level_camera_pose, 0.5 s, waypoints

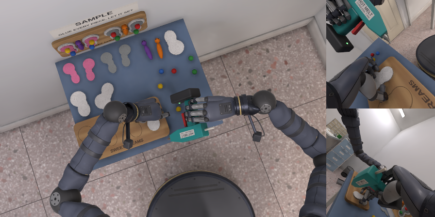R 89 1219 151, -71 70 1, -69 -70 -21, 22, tips 15 27 124, 20 64 125, 4 63 125, -13 62 121, -28 61 109. L -43 1372 163, 0 100 0, -98 0 -20, 29, tips 16 -17 107, 16 -77 108, 6 -43 71, -10 -41 62, -21 -40 57. Base. Camera 2164, 0 99 14, 100 0 0
R522805288429570501431430479022t500500500i500500500m500500500r500500500l500500500 L489843291500600500402500480029t500500500i500500500m500500500r500500500l500500500 B500500500

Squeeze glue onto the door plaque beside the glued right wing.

R522805288428570502432430479007t501534486i500483494m500491496r501497498l500499500 L489839291500600500402500480029i500500499m500500503r500500504l500501502
